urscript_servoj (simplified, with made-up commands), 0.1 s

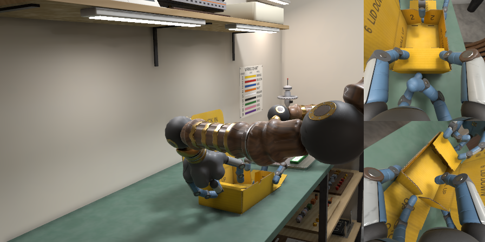R joints 51 45 -87 84 89 -59 24, 697 -38 50, 8 77 -64, 100 -8 3, 156, tips 0 -87 179, 50 0 179, 0 88 179, -38 -5 180. L joints 54 54 -86 78 95 -74 57, 706 192 70, -5 -67 -74, -74 -47 47, 68, tips 0 65 179, 65 0 179, -1 -23 179, 26 0 114. Torso joints 478. Base. Camera 203 1202 472, 52 -84 -17, -85 -53 -3
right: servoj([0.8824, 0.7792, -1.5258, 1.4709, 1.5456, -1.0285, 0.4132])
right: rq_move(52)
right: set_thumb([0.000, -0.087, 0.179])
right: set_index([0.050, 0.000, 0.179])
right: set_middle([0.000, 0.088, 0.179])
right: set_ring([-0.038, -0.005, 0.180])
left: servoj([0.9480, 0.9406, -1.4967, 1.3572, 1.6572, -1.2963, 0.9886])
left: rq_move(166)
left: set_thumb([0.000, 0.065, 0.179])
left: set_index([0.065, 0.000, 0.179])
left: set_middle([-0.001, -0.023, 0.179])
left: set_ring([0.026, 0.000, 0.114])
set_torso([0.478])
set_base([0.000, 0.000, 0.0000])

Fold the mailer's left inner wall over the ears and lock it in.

right: servoj([0.8796, 0.7731, -1.5230, 1.4595, 1.5545, -1.0287, 0.3964])
right: rq_move(71)
right: set_thumb([0.000, -0.083, 0.179])
right: set_middle([0.000, 0.082, 0.180])
right: set_ring([-0.049, -0.005, 0.182])
left: servoj([0.9135, 1.0088, -1.5595, 1.4454, 1.5125, -1.2787, 1.1648])
left: rq_move(169)
left: set_middle([0.004, -0.020, 0.178])
set_base([0.000, 0.000, -0.0003])
